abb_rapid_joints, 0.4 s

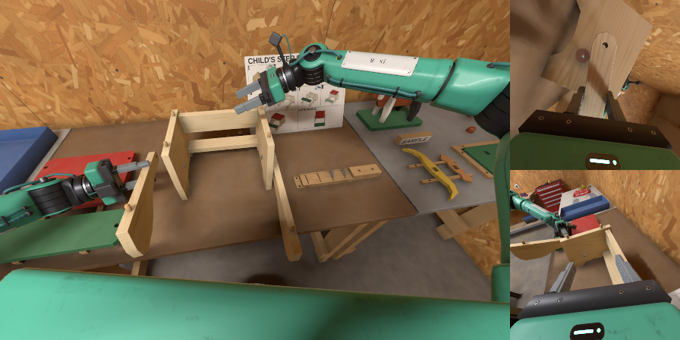R joints 101 28 -100 90 -25 40 118, 608 78 255, -10 90 -43, 99 9 -5, 77. L joints 88 99 -117 124 9 35 -19, 438 326 130, 50 -86 -10, 28 5 96, 40. Torso joints 602. Base. Camera 130 7 538, 63 4 -77, 6 -100 0
T_ROB_R: MoveAbsJ [101.0,28.0,-100.5,89.8,-25.0,40.0,117.9], vmax, fine, tool0;
T_ROB_R: g_MoveTo 76.9;
T_ROB_L: MoveAbsJ [88.3,99.0,-116.8,124.1,9.2,34.9,-18.5], vmax, fine, tool0;
T_ROB_L: g_MoveTo 40.3;
Set_torso [601.8];
Set_base [0.0,0.0,0.0];

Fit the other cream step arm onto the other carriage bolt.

T_ROB_R: MoveAbsJ [101.0,28.1,-100.5,89.9,-25.0,40.0,117.9], vmax, fine, tool0;
T_ROB_L: MoveAbsJ [86.0,94.9,-119.7,120.4,9.0,43.5,-22.8], vmax, fine, tool0;
T_ROB_L: g_MoveTo 30.8;
Set_base [0.0,0.1,0.0];
